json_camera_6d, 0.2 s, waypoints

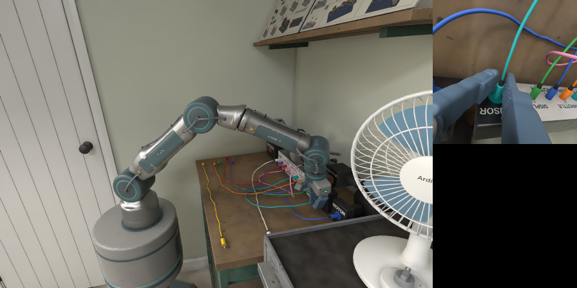R 368 215 873, 23 77 59, -17 -57 81, 12. Base. Camera 568, -7 -93 -35
{"arm": {"position": [0.368, 0.215, 0.873], "rotation": [-0.959, 0.283, 0.003, -0.166, -0.569, 0.805], "gripper": 0.012}, "base": [0.000, 0.000, 0.000]}

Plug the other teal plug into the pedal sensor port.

{"arm": {"position": [0.369, 0.215, 0.874], "rotation": [-0.959, 0.284, 0.002, -0.167, -0.569, 0.805], "gripper": 0.027}, "base": [0.000, 0.000, 0.000]}
